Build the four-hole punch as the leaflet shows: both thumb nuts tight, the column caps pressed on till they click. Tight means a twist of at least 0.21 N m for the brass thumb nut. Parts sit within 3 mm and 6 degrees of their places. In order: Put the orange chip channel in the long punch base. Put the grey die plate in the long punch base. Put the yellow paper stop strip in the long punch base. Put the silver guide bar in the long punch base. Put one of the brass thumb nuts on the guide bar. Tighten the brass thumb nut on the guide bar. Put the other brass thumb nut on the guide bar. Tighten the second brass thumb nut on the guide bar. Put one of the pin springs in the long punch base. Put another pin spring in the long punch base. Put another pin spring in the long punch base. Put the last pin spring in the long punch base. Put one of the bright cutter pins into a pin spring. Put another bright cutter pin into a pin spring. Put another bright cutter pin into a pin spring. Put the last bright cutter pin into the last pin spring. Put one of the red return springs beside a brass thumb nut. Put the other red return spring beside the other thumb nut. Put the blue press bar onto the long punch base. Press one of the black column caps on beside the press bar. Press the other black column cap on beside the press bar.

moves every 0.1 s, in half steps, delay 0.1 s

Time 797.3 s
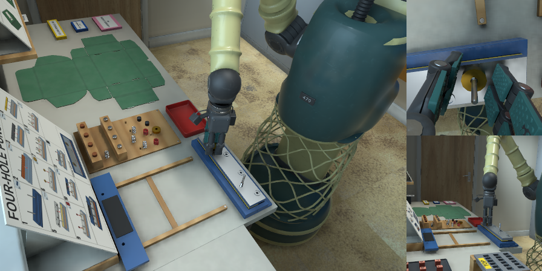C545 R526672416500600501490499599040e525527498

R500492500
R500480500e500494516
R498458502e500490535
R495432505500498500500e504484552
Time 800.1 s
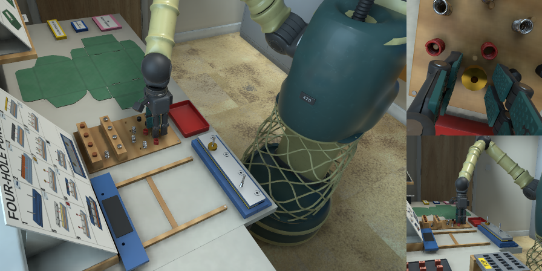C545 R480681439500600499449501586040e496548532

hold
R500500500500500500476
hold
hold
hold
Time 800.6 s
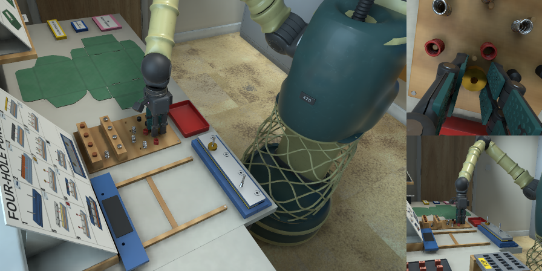C545 R480681439500600499449501586025e496548532

R502496498
R502486500
R503474497500498500500
R519456483500488500500
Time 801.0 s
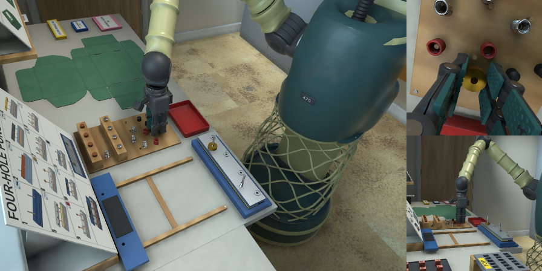C545 R480679439500600499449501586025e496547532

R538444467500478500500e513486501
R552452457502472500500e509490488
R557468452500466500500e506494474
R558480448500464500500e502496465
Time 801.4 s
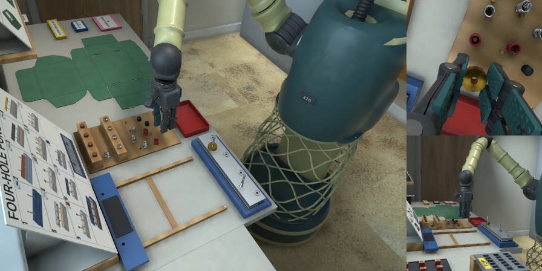C545 R489669432500600499435500576025e499544532

R560484447500464498500e501500461
R560484447500464498500e501500461
R560484449500466498500e503502460
R558484450500466500500e503502460
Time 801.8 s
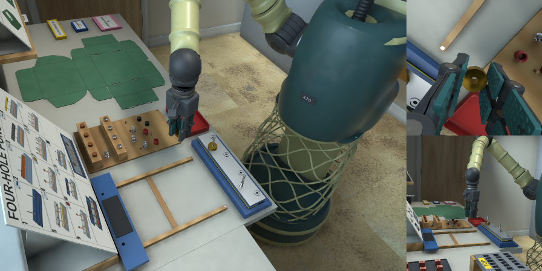C545 R502665421500600499416500555025e500544523

R558486450498464500500
R560484447498464498500
R560484447500466498500
R558484450500466500500e506506454
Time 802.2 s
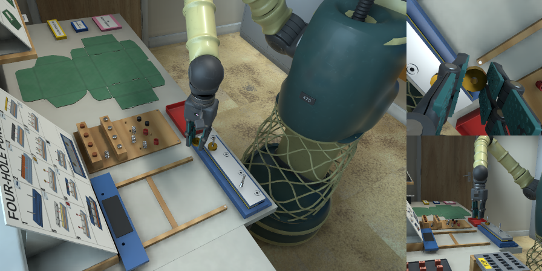C545 R515662409500600499405500531025e501544513

R558486450500464500500
R558486450500464498500
R560484447500464498500
R560486449500466500500e507508451
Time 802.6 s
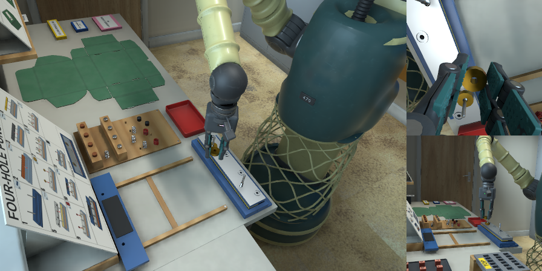C545 R527658398500600499400500504025e504544502

R558486450498466500500
R556488450498466498500
R555490453500468498500
R546496461500472500500e509514457
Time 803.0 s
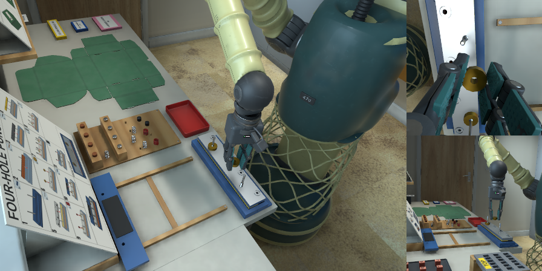C545 R540656387500600499402500478025e506546491

R536506469500478500500
R519506483498488498500
hold
R502498502500500500500
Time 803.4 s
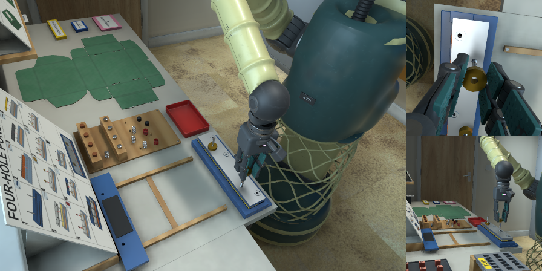C545 R546656381500600499406500465025e508548483

hold
hold
R498510500
R498522500
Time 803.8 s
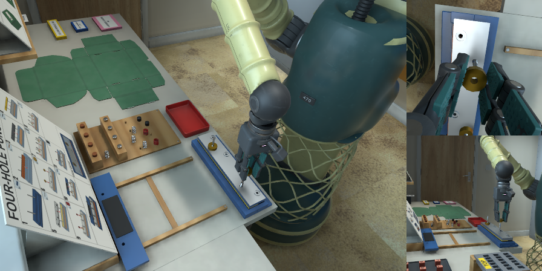C545 R546656381500600499406500465025e508548483

R500530498
R500530498
R500528500
R500528500e493512489
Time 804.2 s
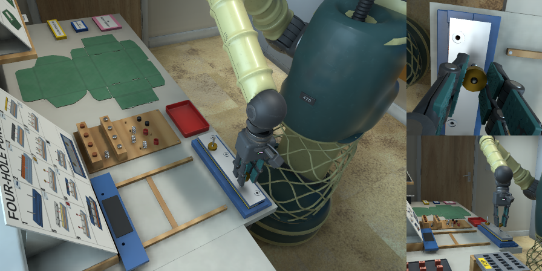C545 R546663381500600499406500465025e508550480

R500528500e493514489
R500528500e496512491
R502522500
R502514500
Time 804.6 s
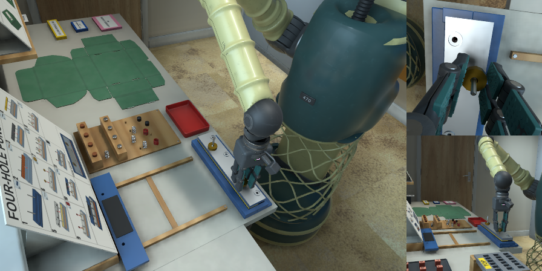C545 R546669381500600499406500465025e507553478

R500506500
R500502500
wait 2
R500502500498544502500
R500502500500590502500e549456489
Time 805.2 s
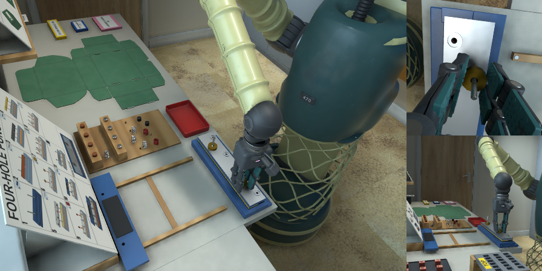C545 R546670381500600499406500465025e507553477

R500502500500606502500
R500502500500608502500e568450482
R500502500500608502500
R498502500500606502500e577452478
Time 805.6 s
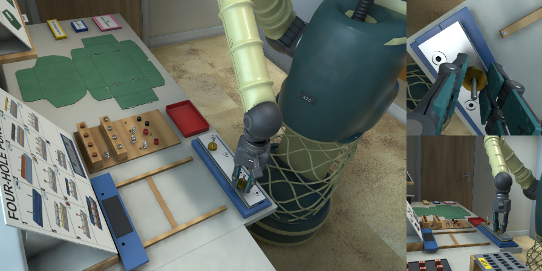C545 R546670381500600499407500537025e519543475

R498502500501606504500
R498502500503606503500e586460474
R498502500503606503500
R498502500500606502500e588470472
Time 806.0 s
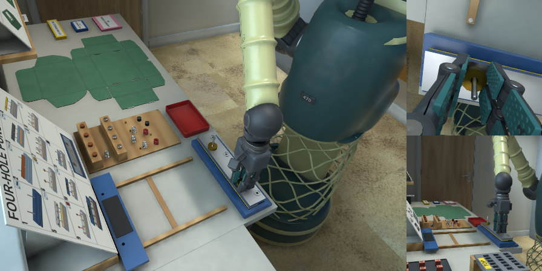C545 R546670381500600500463500593025e535534470

R498502500501606504500
R498502500503606503500e591480469
R498502498503606503500
R498502498500604502500
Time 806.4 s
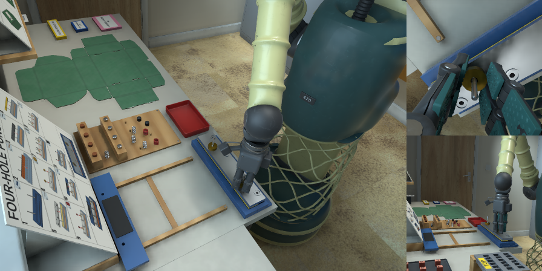C545 R546670381500600500541500591025e554528465

R498500498500600502500e586494472
R498500498501594504500e559498480
R498500498501594504500e532500489
R498500498500594502500e519500492
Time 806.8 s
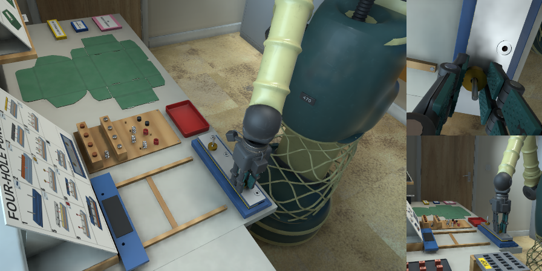C545 R546670381501600501593499537025e570526460

R498500498500574502500e509500496
R498500498500536502500
hold
hold
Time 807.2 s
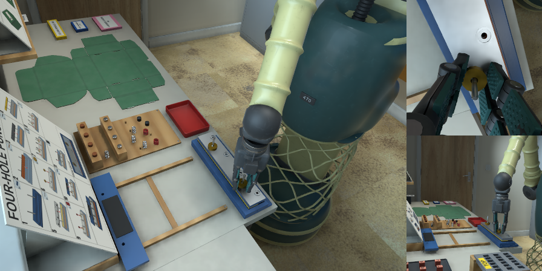C545 R546670381501600501599499486025e571526459

R498500498500492500515
R498500498500478500513
R498500498500444500500e458502512
R498500500500410500500e429506522
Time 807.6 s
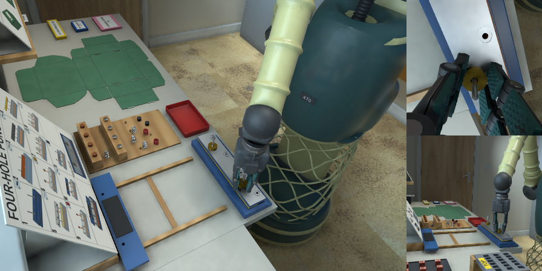C545 R546670381501600501600499492025e570526460

R498500500500396500500
R500500500500392498500e412514526
R502500500500394498500e408520527
R500500500500394498500
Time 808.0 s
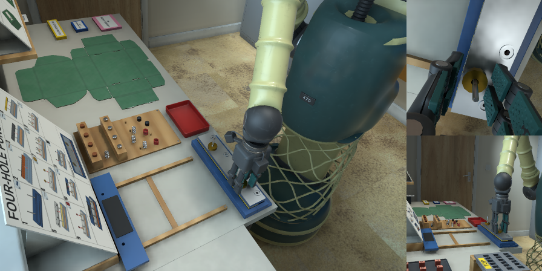C545 R546670381500600501580499561038e554528465

R500500500500396498500e415528523
R502498500500394498500e415532523
R502502500500396500500e419538521
R502502500500396500500
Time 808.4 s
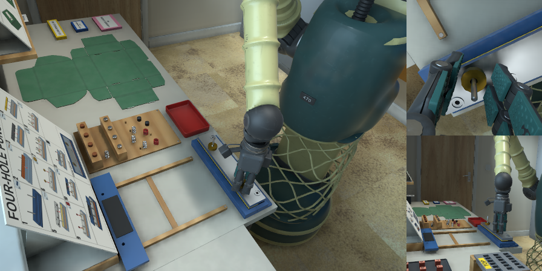C545 R546670381499600501511499599038e535534470

R502500500500396498500
R500498500500396498500e424548519
R500500500500396498500
R500502500500396498500e436552515
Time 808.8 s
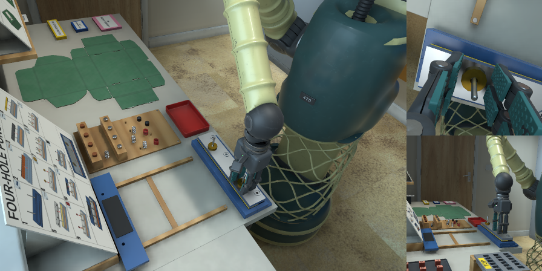C545 R546670381499600500437500577038e519543474

R502500500500396500500
R502500502500396500500e445552511
R502500502500396498500
R500502500500394498500e451554509
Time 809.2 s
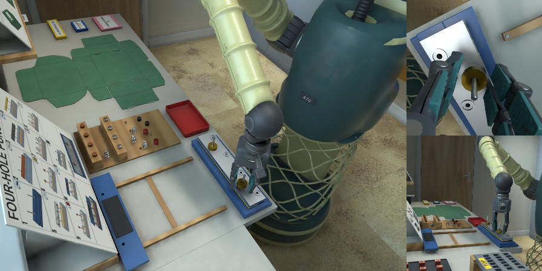C545 R546670381499600499400499509038e506554477

R500500500500396500500
R502500500500396500500e464550504
R502500500500396498500
R500502500502396498500e468550503
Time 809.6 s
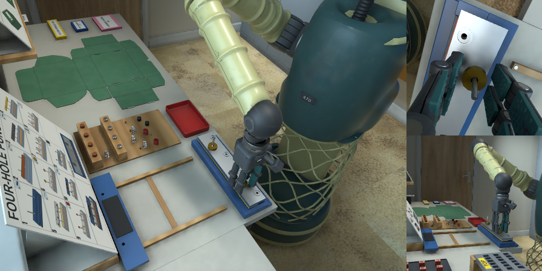C545 R546670381500600499424499435038e496565479

R500500500500396498500
R502500500500396498500e474542502
R502500500500394500500
R500502500500394500500e478542501
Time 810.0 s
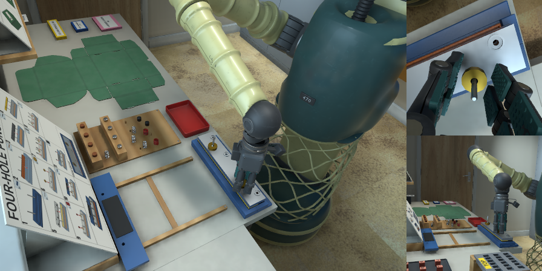C545 R546670381501600499494499400038e490575480

R502500500500396498500
R500500500500398498500e484538500
R502500500500396498500
R502500500500394498500e485536499
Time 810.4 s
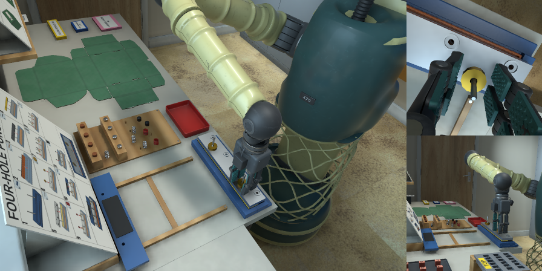C545 R546670381501600500567500426038e486583480

R500500500500394498500
R500500500500396498500e489534496
R502500500500396498500
R500500500500402498500e491526498
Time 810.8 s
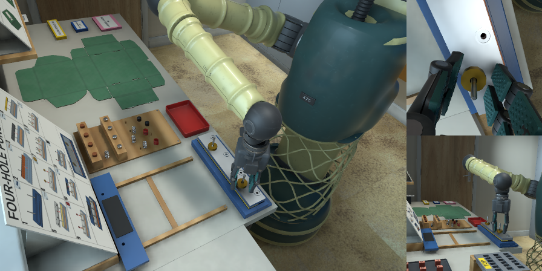C545 R546670381501600501600499497038e483591479

R500500500500440500500
R502500500500480500500
R502500500
hold
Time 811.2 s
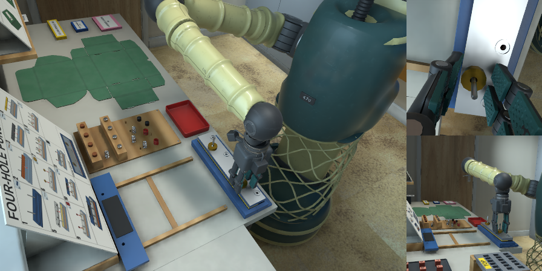C545 R546670381500600501591499542038e482594479

R500500500500502500478
R500500500500508500500
R500500500500520500500
R504500501500554500500e504488501
